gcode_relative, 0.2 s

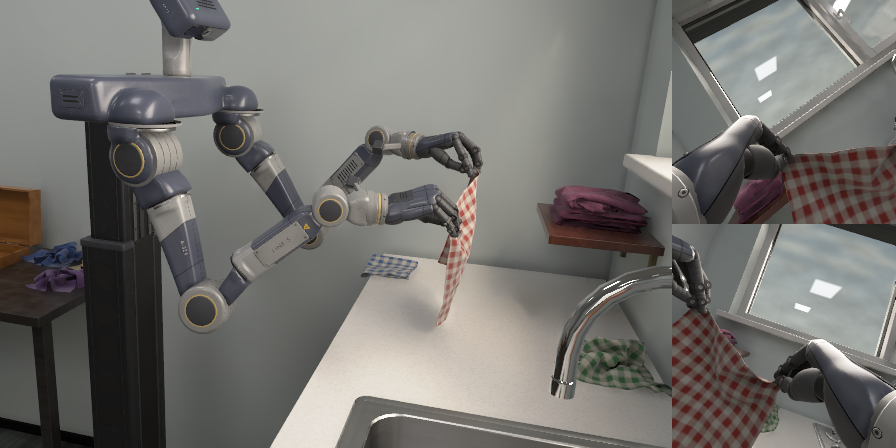R 643 -75 1163, 70 39 -60, 66 -5 75, 0, tips 17 51 122, 23 58 128, 5 45 124, -13 47 122, -28 49 109. L 665 116 1237, 73 -27 -63, -59 22 -78, 0, tips 12 -50 122, 21 -45 124, 3 -54 125, -12 -46 119, -28 -49 109. Base. Camera 690 -1188 1442, -23 94 -25, 97 25 5

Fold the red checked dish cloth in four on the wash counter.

T1 G91 G1 X19.8 Y-8.0 Z11.1 A-6.6 B-1.5 C1.4 S0.0
T2 G91 G1 X13.3 Y-0.6 Z-14.5
